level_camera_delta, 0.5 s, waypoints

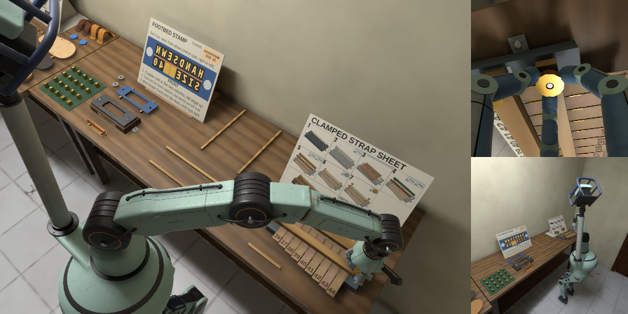R 372 1069 398, 1 100 0, -99 1 -14, 24, tips 0 -20 146, 18 10 146, -17 10 146. Base. Camera 1954, 0 79 61, 100 0 0

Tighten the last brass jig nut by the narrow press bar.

R500500500500458500508t500497500i503502500m497502500 B500500500
